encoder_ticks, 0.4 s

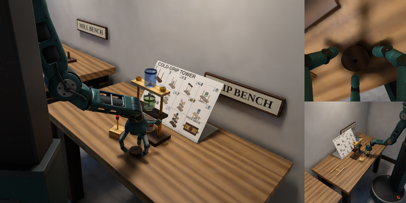R joints 59 8 59 40 -44 112, 305 -284 29, -1 0 -100, -96 26 1, 71, tips 0 -44 152, 38 22 153, -38 22 152. Torso joints 814. Base. Camera -543 -306 687, 89 -4 -45, -1 -100 6
2722,2138,2719,2502,1553,3324,71,0,-44,152,38,22,153,-38,22,152,814,0,0,2048

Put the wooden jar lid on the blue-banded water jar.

2722,2151,2673,2528,1578,3290,71,0,-43,152,38,22,152,-38,21,152,814,0,0,2048
